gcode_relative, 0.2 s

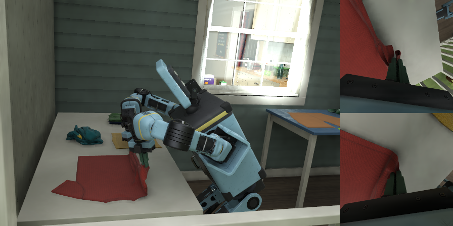R 399 -180 852, -19 0 -98, -79 -60 15, 3. L 398 137 909, -22 0 -98, -78 59 18, 3. Base. Camera 665 1451 1514, -26 -93 -26, -97 25 8

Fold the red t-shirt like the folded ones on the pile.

T1 G91 G1 X7.7 Y0.4 Z0.5 A-1.6 B1.5 C-6.9 S1.2
T2 G91 G1 X17.4 Y0.1 Z0.0 A1.7 B0.0 C6.6 S0.0
